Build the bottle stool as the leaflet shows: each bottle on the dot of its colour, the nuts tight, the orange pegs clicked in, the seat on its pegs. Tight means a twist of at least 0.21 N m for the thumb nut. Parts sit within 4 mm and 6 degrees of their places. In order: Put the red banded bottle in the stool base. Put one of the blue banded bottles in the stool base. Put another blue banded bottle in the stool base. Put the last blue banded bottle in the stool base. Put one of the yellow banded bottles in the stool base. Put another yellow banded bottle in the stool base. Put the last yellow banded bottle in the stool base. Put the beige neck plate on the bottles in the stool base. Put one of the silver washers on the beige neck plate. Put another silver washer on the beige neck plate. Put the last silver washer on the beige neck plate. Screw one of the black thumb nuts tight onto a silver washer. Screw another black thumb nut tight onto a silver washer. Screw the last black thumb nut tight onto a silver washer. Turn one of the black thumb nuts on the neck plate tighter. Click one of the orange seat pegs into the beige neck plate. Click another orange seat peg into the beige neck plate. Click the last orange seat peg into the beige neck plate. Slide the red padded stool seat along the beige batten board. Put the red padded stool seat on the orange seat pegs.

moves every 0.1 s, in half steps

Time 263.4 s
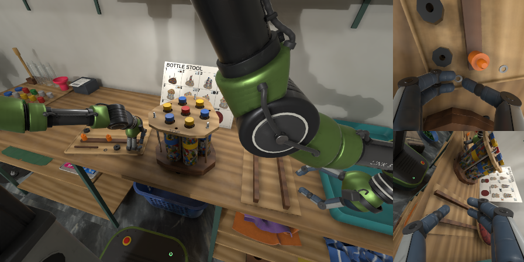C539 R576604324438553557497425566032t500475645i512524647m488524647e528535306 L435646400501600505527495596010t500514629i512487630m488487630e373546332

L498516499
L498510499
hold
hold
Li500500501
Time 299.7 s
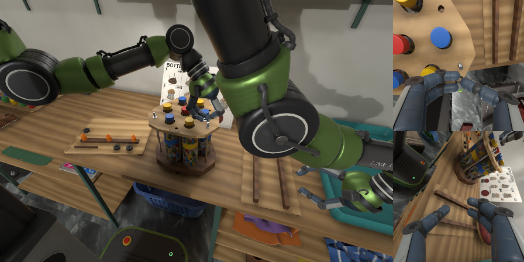C539 R576604324438553558497425566032t500475645i512524647m488524647e527536306 L508584369506600496587493451001t500512630i512494630m488493631e409540347

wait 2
L506508508
L514516515
L515522513
L508522507
L502518501
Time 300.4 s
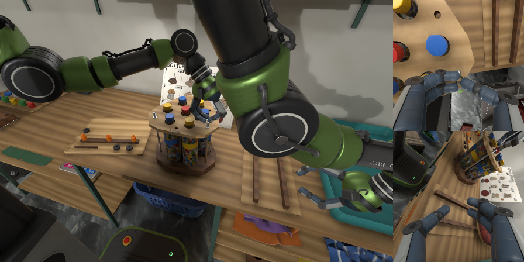C539 R576604324438553557497425566032t500475645i512524647m488524647e527536306 L510588371506600496587493451001t500512630i512494630m488493631e411538349

L496514499
L496508499
hold
hold
hold
L499502497
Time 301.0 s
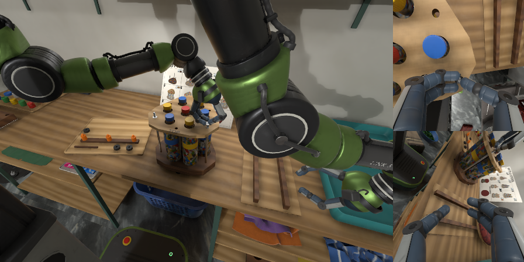C539 R576604324438553558497425566032t500475645i512524647m488524647e527536306 L510590371506600496587493451001t500512630i512494630m488493631e411538349

L497504497i500502499
L497504497t500498498i500500499m500500499
Lt500501499i500495500m500496500
L496502499t500504500i500492500m500493500
Lm500492500
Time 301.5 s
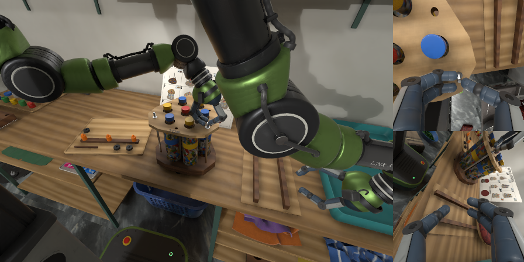C539 R576604324438553558497425566032t500475645i512524647m488524647e527536306 L510591371506600496587493451008t500514629i512489630m488489631e411539349

Lt500504500m500495500
Lt500502500
hold
L499494497t500499500
L499472497
L496450499
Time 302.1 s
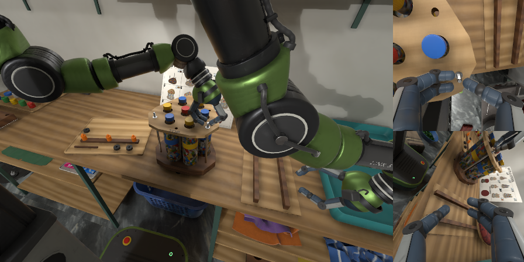C539 R576604324438553558497425566032t500475645i512524647m488524647e527536306 L510589371506600496587493451013t500516629i512486630m488486631e411539349

L496436499
L496438499
L498456499
hold
hold
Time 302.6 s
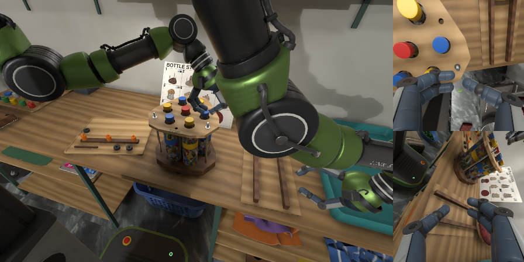C539 R576604324438553558497425566032t500475645i512524647m488524647e527536306 L510579371507600496587492451012t500515629i512486630m488485631e412538349

hold
hold
Lt500503503i500498503m500498503
Lt500516512i500485511m500486511
Lt500537518i500464518m500464518
Lt500550513i500451513m500451513
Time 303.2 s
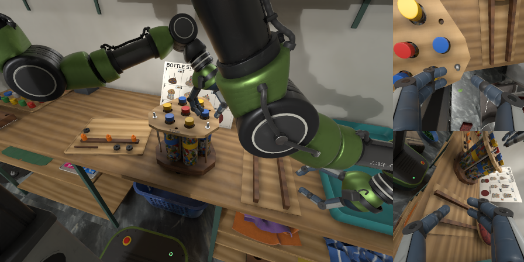C539 R576604324438553558497425566032t500475645i512524647m488524647e527536306 L510579371506600496587493451060t500539645i512462646m488463646e412538349

Lt500543505i500456505m500456505
hold
Lt500511498i500488498m500488498
hold
Lm500498499
L492496500506506500500t500493499i500508499m500507499
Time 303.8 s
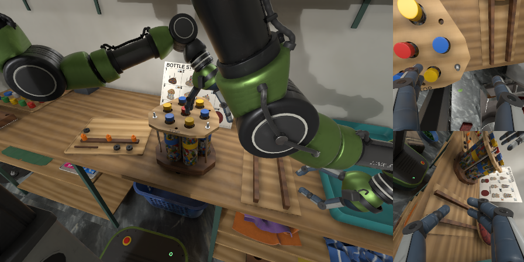C539 R576604324438553558497425566032t500475645i512524647m488524647e527536306 L510579371506600496587493451126t500574646i512427647m488427647e412538349

L481492500517516499500t500489499i500511499m500511499
L467488506530530497500t500489499i500510499m500511499
L452484514543540497500t500489500i500511500m500511500
L441480528551546499500t500488500i500512500m500512500
L432478538554550500500t500488500i500512500m500512500
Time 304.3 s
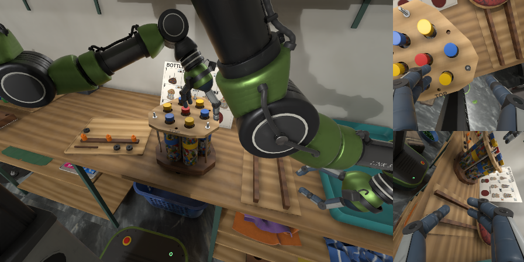C539 R576604324438553558497425566032t500475645i512524647m488524647e527536306 L503576374510598518573505432097t500558646i512444647m488444647e406541346

L426476548555550504500t500489500i500512500m500512500
L420474555554550508500t500488500i500512500m500512500
L414474561553550512500t500488500i500512500m500512500
L408476566551552518500t500488500i500512500m500512500
L406480567550552522500t500488500i500512500m500512500
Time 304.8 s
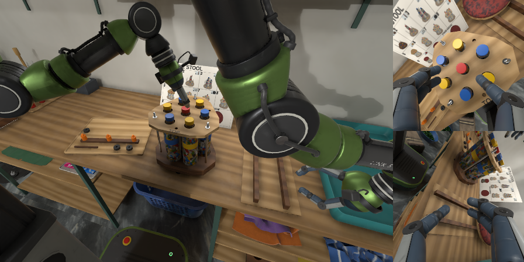C539 R576604324438553558497425566032t500475645i512524647m488524647e527535306 L486571388519584550542539418061t500540646i512462647m488462647e393545341

L402484566546554527500t500488500i500511500m500511500
L398492565541554531500t500496500i500503500m500503500
L398502560535556536500t500497500i500503500m500502500
L397514556529556540500t500498500i500502500m500502500
L399526548522556543500t500494498i500505499m500505499
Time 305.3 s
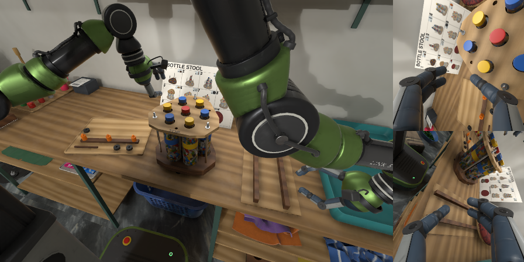C539 R576604324438553558497425566032t500475645i512524647m488524647e528535306 L465569402526572564495567426043t500530646i512470647m488470647e381546337

L402538539516558545500t500498500i500501500m500501500
L410550529507558544500t500495499i500504499m500503499
L416562520501560544500t500501500i500500501m500501500
L423572512495560544500t500501500
L430580503491560543500
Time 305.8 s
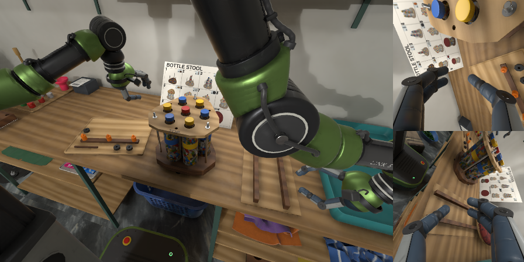C539 R576604324438553558497425566032t500475645i512524647m488524647e528535306 L446581409530578555443561445037t500527645i512473647m488473646e375546333

L439586496487560542500t500501501
L445590489483562541500
L450592485482562538500i500500499
L453592481480562538500
L457592476479562535500
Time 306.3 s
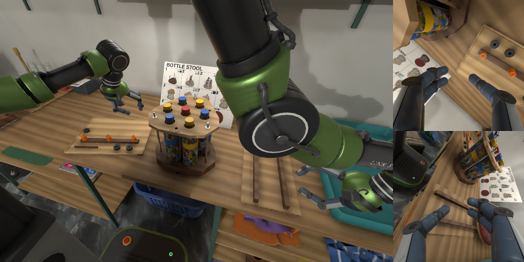C539 R576604324438553558497425566032t500475645i512524647m488524647e528535306 L434601407525592531409533475038t500528646i512473647m488473646e375546333

L462590474477562535500
L465588470477564533500
L467584471476562530500
L469580472477560528500
L476574476482550524500
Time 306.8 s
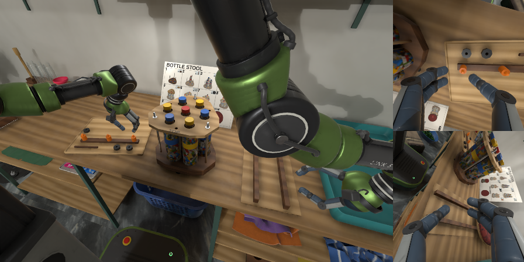C539 R576604324438553557497425566032t500475645i512524647m488524647e528535306 L426621400510599505402509518038t500528646i512473646m488473646e377546335

L484566483489534515500
L491558489496518507500
L495552494
L497540497500502500500
L498522499500500500500
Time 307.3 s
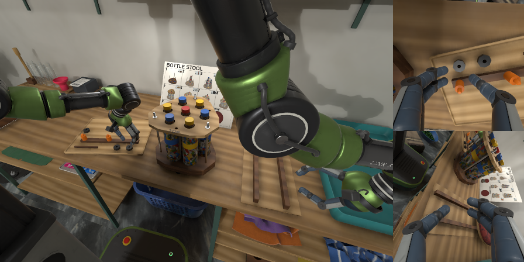C539 R576604324438553558497425566032t500475645i512524647m488524647e528535306 L424634398503600499406503533038t500528646i512473646m488473646e380546338

hold
hold
hold
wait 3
L494510492
L490522484
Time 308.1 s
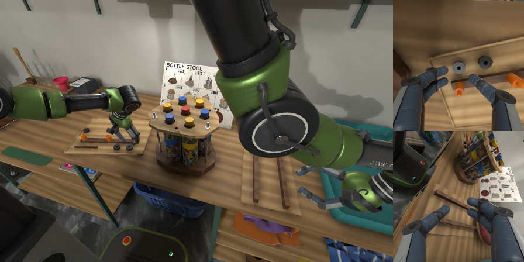C539 R576604324438553558497425566032t500475645i512524647m488524647e528535306 L424636397503600499406503533038t500528646i512473646m488473646e381546338

L490530484
L493530489
L495528494
L497526497
L498518499
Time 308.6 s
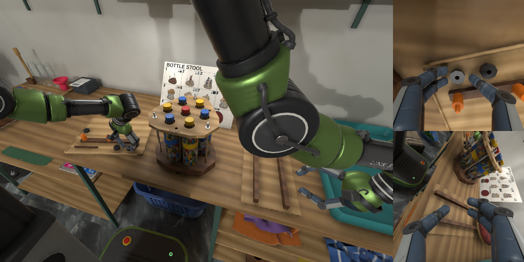C539 R576604324438553558497425566032t500475645i512524647m488524647e528535306 L423642396503600499406503533038t500528646i512473646m488473646e381546339

L498508499
hold
Lt500495500i500503501m500503501
Li500510501m500510501
Lt500494500i500510500m500505500
Lt500494500i500506500m500506500
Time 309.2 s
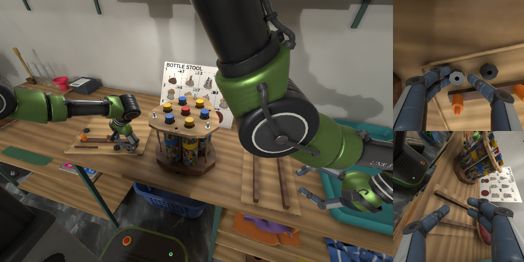C539 R576604324438553558497425566032t500475645i512524647m488524647e528535306 L423643396503600499406503533028t500525646i512480647m488479647e382546339

Lt500494500i500503500m500504500
Lt500496499i500503499m500503499
Lt500487495i500511496m500510496
Lt500479491i500517494m500516494
L499498497t500480491
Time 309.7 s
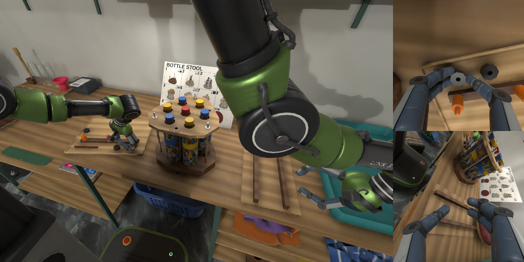C539 R576604324438553558497425566032t500475645i512524647m488524647e528535306 L423643396503600499406503533019t500520645i512485646m488483646e382546339

L498488499t500480492i500515494m500517494
L496476499t500481492
L496464499t500482493
L498458499m500517493
L498456499
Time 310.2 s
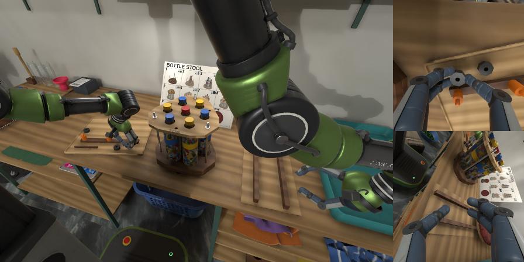C539 R576604324438553558497425566032t500475645i512524647m488524647e528535306 L423638396503600499406503533018t500519644i512485646m488482646e380546337

L498460499
L499474497
hold
hold
L498498499
hold
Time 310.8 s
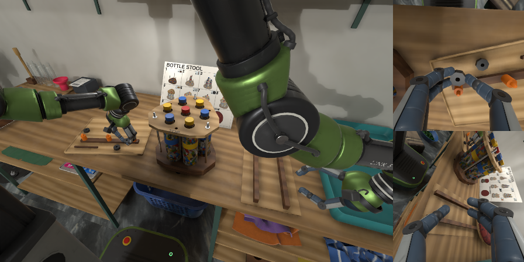C539 R576604324438553558497425566032t500475645i512524647m488524647e528535306 L423633396503600499406503533018t500519644i512485646m488483646e378546336

L498496499500502500500
L503478499500506500500
L508454496500514500500
L514424496500522500500
L517402493500528500500
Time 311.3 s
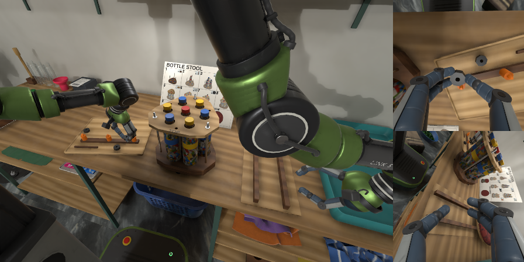C539 R576604324438553557497425566032t500475645i512524647m488524647e528535306 L425626396503600499408503539018t500519644i512485646m488483646e377546334

L519388493500532500500
L521380494500534500500
L521378492500534500500
L523378493500534500500
L528382492500536500500
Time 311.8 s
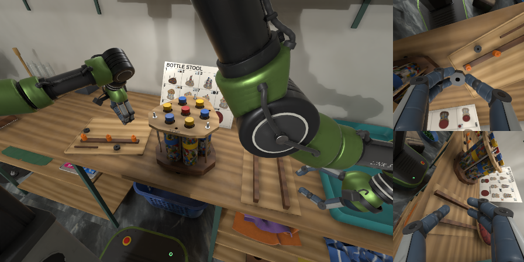C539 R576604324438553558497425566032t500475645i512524647m488524647e528535306 L430600394502600498421503561018t500519644i512485646m488483646e373546332

L536386490500536500500
L550402488500538500500
L562420483500536500500
L577444480500536500500
L593464476500536500500
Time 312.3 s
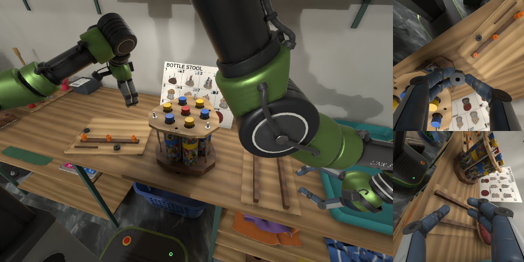C539 R576604324438553557497425566032t500475645i512524647m488524647e528535306 L442580392501600498441502581018t500519644i512485646m488483646e379546336

L602480475500534500500
L602492475500532500500
L586500479501526498500
L562504482501518498500
L533502489
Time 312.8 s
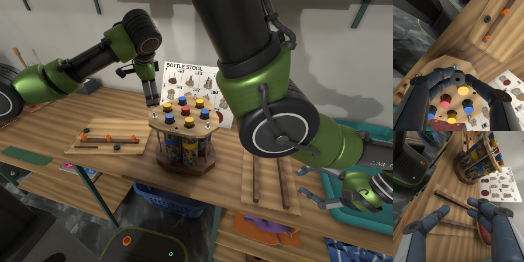C539 R576604324438553557497425566032t500475645i512524647m488524647e527535306 L462578387500600498460502592018t500519644i512485646m488483646e391545340

L513500493
hold
hold
hold
L498500499
hold
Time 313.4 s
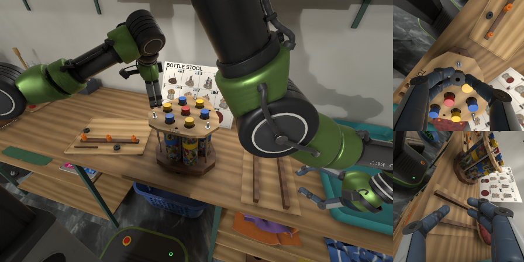C539 R576604324438553558497425566032t500475645i512524647m488524647e527535306 L464578386501600498461502592018t500519644i512485646m488483646e392545340

Lt500483493i500516493m500518492
hold
hold
Lt500480492i500516493m500518492
Lt500477491i500518493m500520492
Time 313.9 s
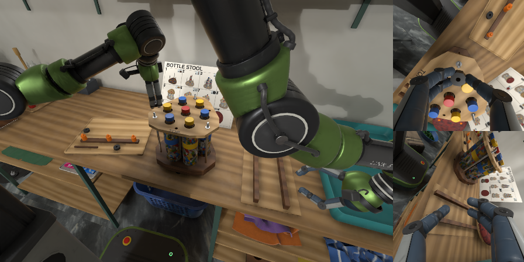C539 R576604324438553558497425566032t500475645i512524647m488524647e527535306 L464578386501600498461502592018t500520644i512486646m488484646e392545340

Lt500476490i500519492m500520491
hold
Lt500478491
L496500499t500479491i500518492m500519492
L491514495
L486528491
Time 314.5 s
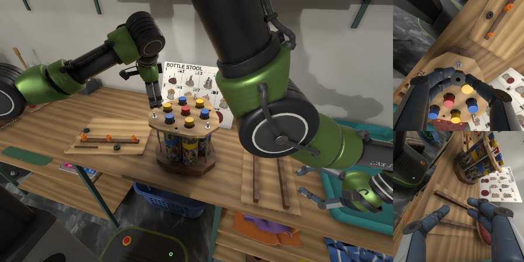C539 R576604324438553558497425566032t500475645i512524647m488524647e527535306 L463580386501600498461502592018t500520644i512486646m488483646e392545340

L486534491
L489530495500502500500
L493524496
L496518499
L498514499
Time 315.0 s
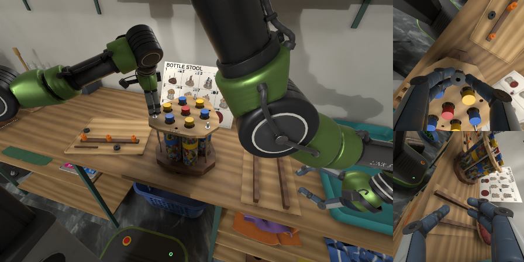C539 R576604324438553558497425566032t500475645i512524647m488524647e527535306 L462586385501600498462502592018t500520644i512486646m488483646e389545339

L498514499
L497514497
L497514497
hold
hold
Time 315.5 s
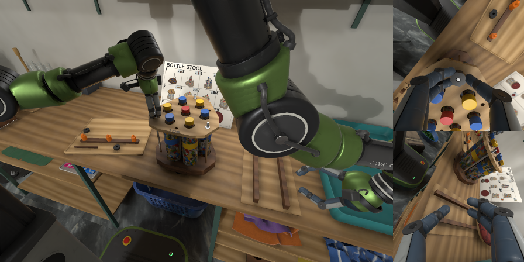C539 R576604324438553557497425566032t500475645i512524647m488524647e527535306 L462588385501600498462502592018t500520644i512486646m488484646e389545339

hold
L498500499502546501500t500481493i500515494m500516493
L499500502504592501500t500484494i500513494m500515494
L499500502504624499500t500485495i500512495m500513495
L500500500503634497500t500486496i500511496
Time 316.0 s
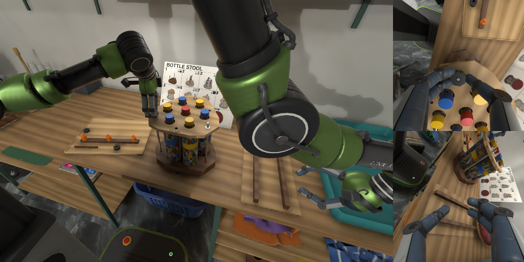C539 R576604324438553558497425566032t500475645i512524647m488524647e528535306 L462588386499600499513501599018t500520645i512485645m488484645e382546337

L500500500501638496500m500512496
L500500500503630497500t500490497i500508497m500509497
L502498501503592497500t500496499i500503499m500503499
L501498498503542497500t500501500i500499500m500499500
L501500498501476498500t500502500i500498500m500498500
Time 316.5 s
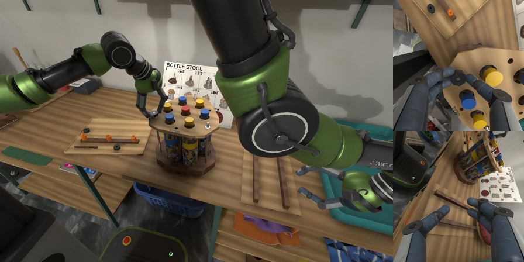C539 R576604324438553558497425566032t500475645i512524647m488524647e528535306 L462588386500600500573500568022t500522645i512483646m488482646e375546333

L498500499500422500500t500503500i500498500m500497500
L498500499500390500500t500504500i500496500m500496500
L498498499501376498500m500497500
L497498501503372499500i500497500m500497500
L497498501502372501500t500500499i500496500m500497500
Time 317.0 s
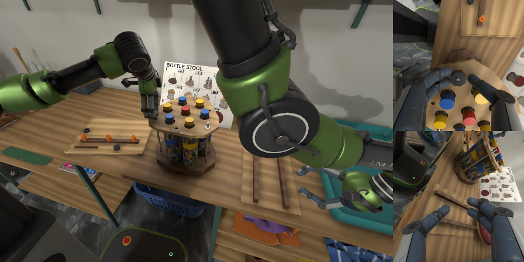C539 R576604324438553558497425566032t500475645i512524647m488524647e528535306 L462589386501600499499501600030t500526645i512479646m488478646e381546336

L496498501501372503500t500499500i500496501
L496496499501380503500t500497501i500503501m500503501
L496496499501414503500t500497501i500504501
L498496499499462502500t500496500i500505500
L496498499500526500500t500496499i500503499m500502499
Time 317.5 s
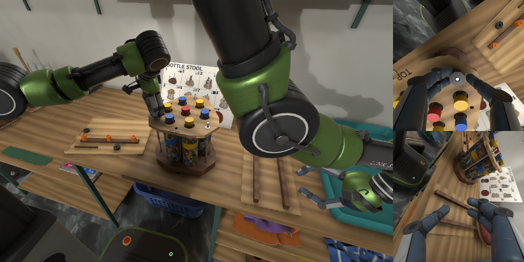C539 R576604324438553557497425566032t500475645i512524647m488524647e527535306 L462588386500600500440500580025t500522646i512481647m488479647e392545341

L498498499500578500500t500487496i500509497m500509497
L498500499500612500500t500480491i500516494m500516494
L499498497500624500500t500480491i500517493m500516494
L499498497503626499500i500516494m500516495
L499498497503626499500t500482493
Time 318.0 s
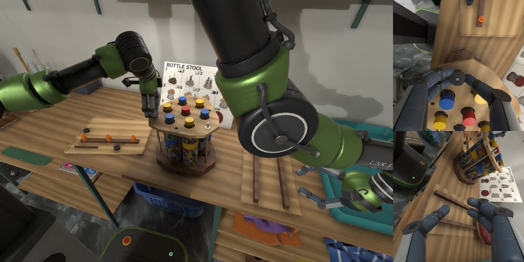C539 R576604324438553557497425566032t500475645i512524647m488524647e527536306 L462589386499600499519501598019t500518644i512483646m488482646e382546337

L497498497503628497500i500515495m500515495
L497496497501620496500t500486495i500511496m500511496
L499496497501586496500t500495498i500504499m500504499
L498496499501538496500t500500499i500499500m500499500
L496498499501474498500t500502500i500498500m500498500
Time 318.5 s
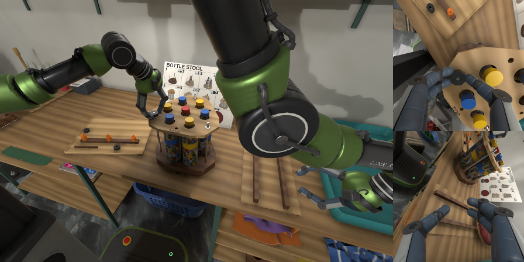C539 R576604324438553558497425566032t500475645i512524647m488524647e528535306 L463589386500600499573500568022t500521645i512482646m488480646e375546333

L496498499500422500500t500502500i500497500m500497500
L496498499500390500500t500503500i500496500m500496500
L497498501502376501500
L497498501502374501500
L498498499502372501500
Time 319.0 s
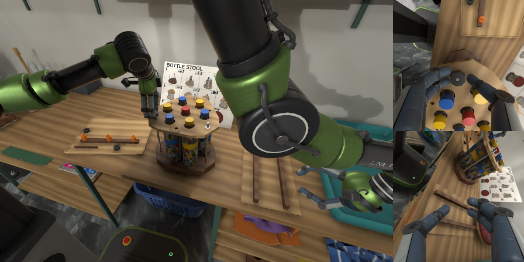C539 R576604324438553557497425566032t500475645i512524647m488524647e528535306 L462589386501600499499501600030t500524645i512478646m488476646e381546336

L496498499500374500500i500498500
L496498499499380502500t500498501i500504500m500504500
L496498499499416502500t500497501m500505500
L498498499499462502500t500497501
L499500497499528502500t500498500m500502500
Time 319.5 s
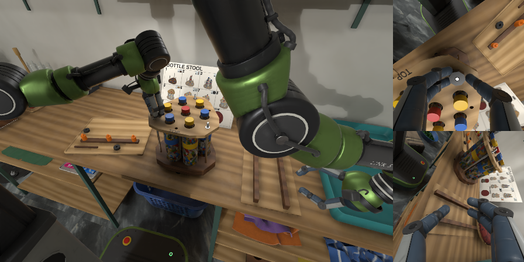C539 R576604324438553557497425566032t500475645i512524647m488524647e527535306 L462588386501600500440501580024t500521646i512481647m488479647e392545341

L499498497500580500500t500489496i500509497m500509497
L498498499500612500500t500482492i500514495m500514495
L496498499501622498500t500482492i500515494
L497498497503626499500t500482492i500515494m500512495
L497498497503626499500t500481492i500518494m500515495
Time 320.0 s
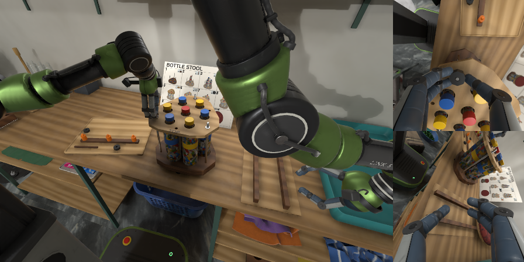C539 R576604324438553557497425566032t500475645i512524647m488524647e527536306 L463589386500600499519501598020t500519644i512482646m488483645e382546336

L497498497503628499500t500480491i500518493m500515494
L497496497501620496500t500484494i500514495m500511496
L496496499501586496500t500494498i500505499m500503499
Lt500501500i500499500m500499500
Lt500502500i500498500m500497500
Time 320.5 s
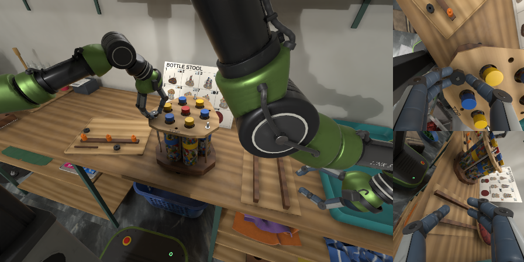C539 R576604324438553558497425566032t500475645i512524647m488524647e527535306 L463589386500600500575501566023t500521645i512481646m488482646e375546333

L498498499501504498500t500503500i500497500m500497500
Li500497500m500497500
hold
Lt500501500i500497500m500497500
L497500497500494500500t500502500
L496500499500458500500t500502501i500498500m500497501
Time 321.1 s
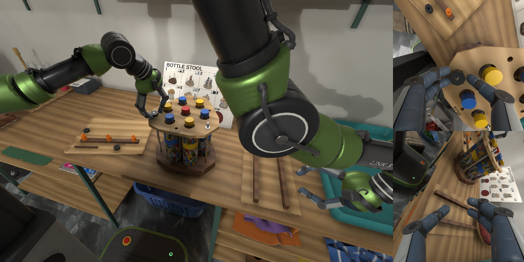C539 R576604324438553557497425566032t500475645i512524647m488524647e528535306 L463588386500600500575500566030t500524645i512476647m488477646e374546333

L496502499500418500500
L497500501500388500500
L497498501500376500500t500501500
L497498501502374501500
L498498499502374501500
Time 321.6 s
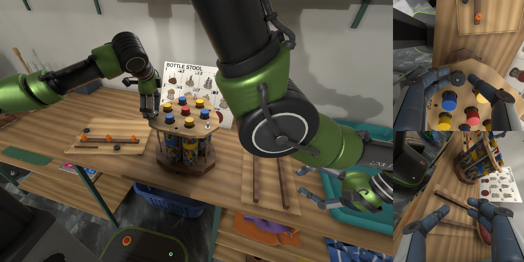C539 R576604324438553558497425566032t500475645i512524647m488524647e528535306 L462589386501600499508501600033t500526645i512475647m488475647e381546336

L498498499501374503500
L496498499499380502500t500496500i500504500m500505500
L496498499499414502500t500495500i500505500
L496498499499462502500t500495500i500505500m500505500
L497498497499528502500t500499500i500501500m500501500
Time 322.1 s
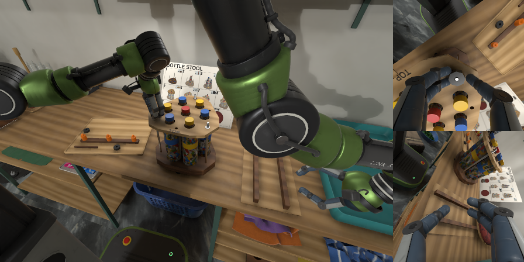C539 R576604324438553557497425566032t500475645i512524647m488524647e527535306 L462589386501600500439500579026t500522645i512478647m488479647e392545341

L499498497500580500500t500493497i500506498m500506498
L498498499500612500500t500484493i500514495m500513495
L498498499501622498500t500476488i500520492m500520492
L498498499503626499500t500477489i500519493m500519492
L499496497503628499500t500476489i500520492m500521492
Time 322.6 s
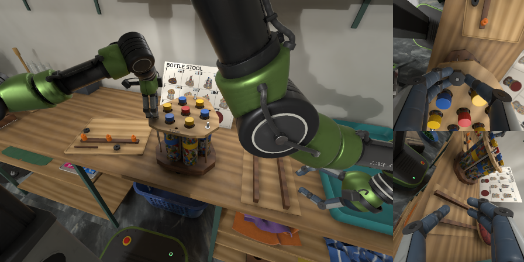C539 R576604324438553558497425566032t500475645i512524647m488524647e527536306 L463589386500600499509501600018t500517643i512482646m488483646e382546337

L497496497503628499500m500521491
L497496497501620496500t500482492i500515494m500516494
L496496499501584496500t500493498i500505499m500505499
L496496499501538496500t500501500i500499500m500499500
L496496501501474498500t500502500i500498500m500497500
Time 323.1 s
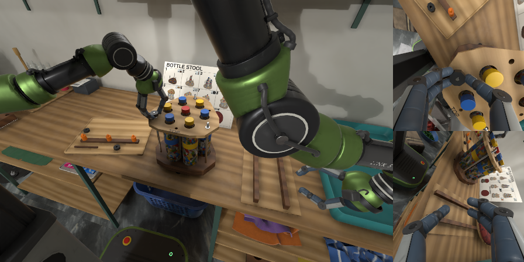C539 R576604324438553558497425566032t500475645i512524647m488524647e527535306 L463589386500600499574501568020t500519644i512481646m488482646e375546333

L496498501501422498500t500502500i500497500m500496500
L496498501500390500500i500497500
L498498499502378501500
L498498499502374501500t500500499
L498498499502374501500
